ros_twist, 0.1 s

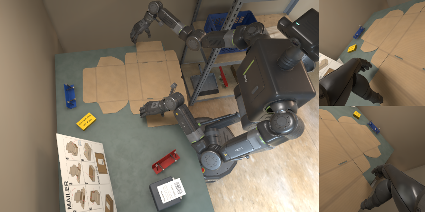R 529 -524 875, -6 -3 -100, 90 42 -7, 90, tips 15 -6 124, 21 99 125, 4 99 125, -12 100 122, -28 100 105. L 480 -7 862, -7 2 -100, -96 26 8, 90, tips 15 6 124, 21 -99 125, 4 -99 125, -12 -100 122, -28 -100 105. Base. Camera 580 514 1960, -11 -45 -88, -99 6 9

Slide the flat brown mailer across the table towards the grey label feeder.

right_twist: {linear: {x: 0.020, y: 0.009, z: -0.115}, angular: {x: 0.00, y: 0.00, z: 0.00}}
right_gripper: {position: 0.090}
right_thumb: {thumb_x: 0.000, thumb_y: 0.000, thumb_z: 0.000}
right_index: {index_x: 0.000, index_y: 0.000, index_z: 0.000}
right_middle: {middle_x: 0.000, middle_y: 0.000, middle_z: 0.000}
right_ring: {ring_x: 0.000, ring_y: 0.000, ring_z: 0.000}
right_little: {little_x: 0.000, little_y: 0.000, little_z: 0.000}
left_twist: {linear: {x: 0.019, y: 0.011, z: -0.092}, angular: {x: 0.00, y: 0.00, z: 0.00}}
left_gripper: {position: 0.090}
left_thumb: {thumb_x: 0.000, thumb_y: 0.000, thumb_z: 0.000}
left_index: {index_x: 0.000, index_y: 0.000, index_z: 0.000}
left_middle: {middle_x: 0.000, middle_y: 0.000, middle_z: 0.000}
left_ring: {ring_x: 0.000, ring_y: 0.000, ring_z: 0.000}
left_little: {little_x: 0.000, little_y: 0.000, little_z: 0.000}
cmd_vel: {linear: {x: 0.000, y: 0.000}, angular: {z: 0.00}}
